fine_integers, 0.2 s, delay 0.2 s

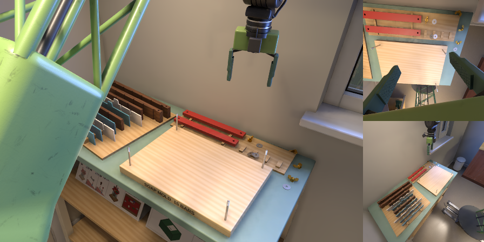R 900 -221 292, 0 0 -100, 0 -100 0, 104. Base. Camera 121 -242 632, 80 23 -55, 29 -96 3
89977,-22108,29177,31415,1,4,10400,0,0,0

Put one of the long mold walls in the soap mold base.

89994,-22112,24789,31415,1,1,10400,-11,21,-1
